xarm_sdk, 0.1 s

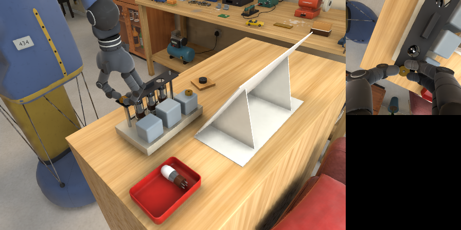R 710 -60 150, 0 0 -100, 96 26 0, 13, tips 0 -20 157, 15 11 159, -15 18 160. Camera 1225 -465 593, -48 60 -63, 81 58 -7
arm.set_servo_cartesian([710.5, -60.2, 150.1, -179.8, 0.1, 105.2])
arm.set_gripper_position(71)
arm.move_thumb(0.0, -20.3, 157.3)
arm.move_index(15.2, 11.4, 159.0)
arm.move_middle(-15.2, 18.5, 160.4)

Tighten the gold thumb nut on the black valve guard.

arm.set_servo_cartesian([711.4, -62.9, 150.0, -179.9, -0.2, 105.0])
arm.set_gripper_position(3)
arm.move_thumb(0.0, -19.3, 157.3)
arm.move_index(15.2, 10.4, 159.1)
arm.move_middle(-15.2, 17.5, 160.4)
